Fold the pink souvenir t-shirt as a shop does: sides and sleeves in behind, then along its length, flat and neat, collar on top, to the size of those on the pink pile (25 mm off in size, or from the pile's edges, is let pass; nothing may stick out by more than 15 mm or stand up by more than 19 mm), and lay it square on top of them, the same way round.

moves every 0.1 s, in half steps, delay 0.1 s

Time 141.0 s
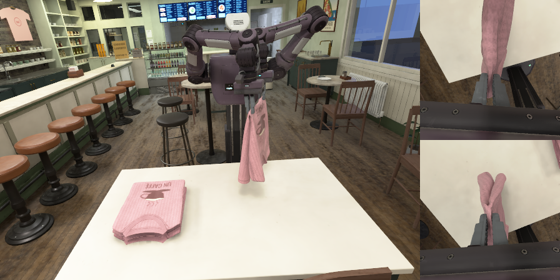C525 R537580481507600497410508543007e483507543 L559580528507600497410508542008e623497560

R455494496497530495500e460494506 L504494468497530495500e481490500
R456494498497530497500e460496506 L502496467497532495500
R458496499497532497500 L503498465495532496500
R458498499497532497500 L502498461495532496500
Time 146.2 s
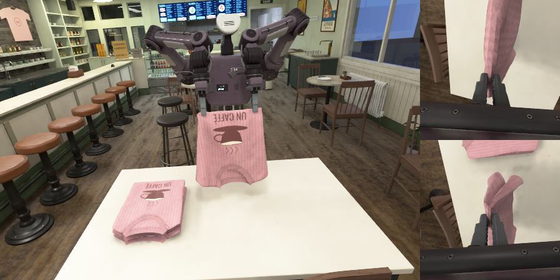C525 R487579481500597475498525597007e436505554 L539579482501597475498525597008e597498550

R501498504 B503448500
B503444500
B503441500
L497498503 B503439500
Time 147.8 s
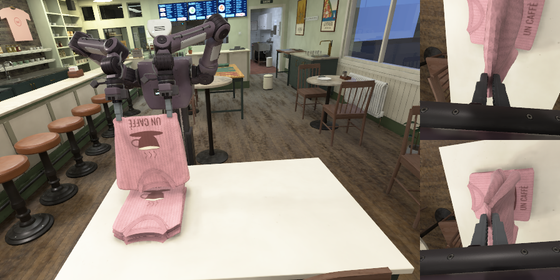C525 R402579482501597475498525597007e351505554 L454579483501597475498525597008e512498550

hold
B500500500
hold
hold
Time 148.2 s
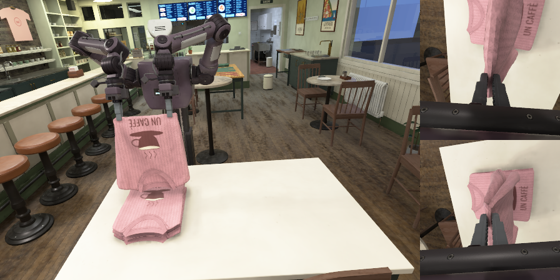C525 R403579482500597475498525597007e350505554 L455579483501597475498525597008e511498550

hold
hold
hold
hold
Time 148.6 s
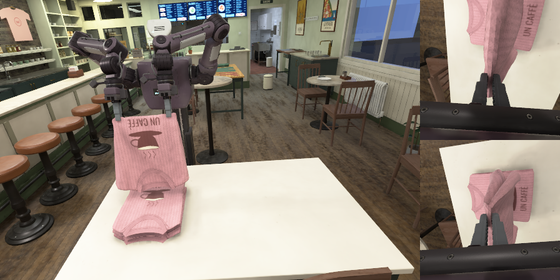C525 R402579482501597475498525597007e349505554 L454579483501597475498525597008e510498550

hold
hold
hold
hold
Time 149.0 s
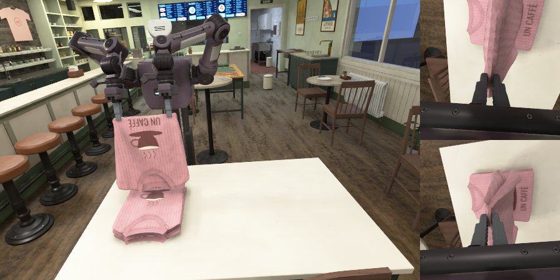C525 R402579482501597475498525597007e349505554 L454579483501597475498525597008e510498550

hold
hold
hold
hold
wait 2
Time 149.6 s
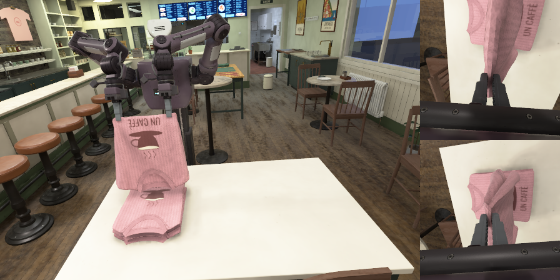C525 R402579482501597475498525597007e349505554 L454579483501597475498525597008e510498550

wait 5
R500498500498500499500 L500498500
R499498497497500501500 L499498497497500501500
R498498493496500501500 L498500493496500501500
R499498489496500501500 L499498489496500501500
R499498485494500500500 L499498485494500500500
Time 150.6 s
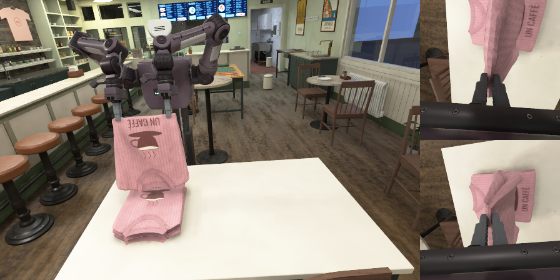C525 R402579481500596473498527596007e349505554 L454579482501596473498527596008e510498550

R498498480494500500500 L498498480494500500500
R497500478494500500500 L497500478494500500500
R496500473492500499500 L496500473492500499500
R497500470490500499500 L498500468489500501500
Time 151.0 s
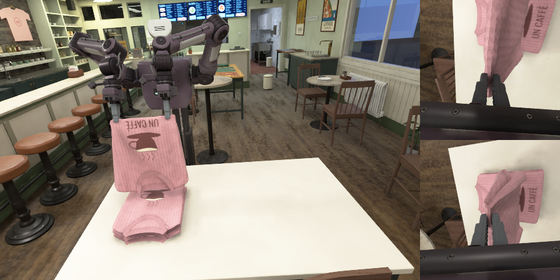C525 R401579476500595469498531595007e350506553 L453579477501595469498531595008e509499549

R497500465489500501500 L497498465489502501500
R496500461489500501500 L497500463490500499500
R497500457487500500500 L497500459487500500500
R496500454488500498500 L496500454487500500500e490524472
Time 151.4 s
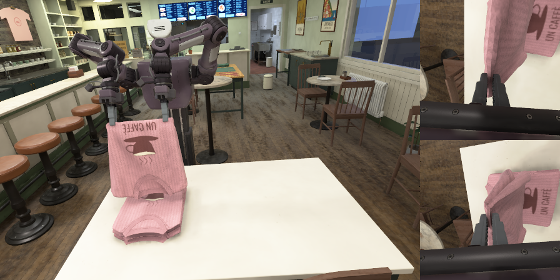C525 R400580468500592462498538592007e351507551 L453580469501593462498538593008e506500546

R496500454490500499500 L497500453487500500500
R497502453489500501500e518508483 L497502453489500501500
R497502453487500500500e520508483 L497502453490500499500
R496500454487500500500 L498502455490500499500e483524473
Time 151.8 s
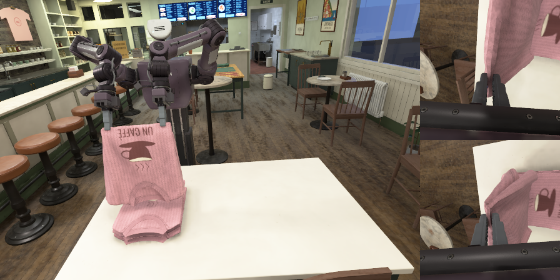C525 R400580457501589455498545589007e353509548 L451580458501589454498546589008e504504542

R496502454490500499500 L498502455489500501500e489532469
R498502455492500499500 L499502453489500501500e485528474
R499502453491500501500 L499504453490500499500e478524478
R499504453491500501500 L499502453492500499500e479528474
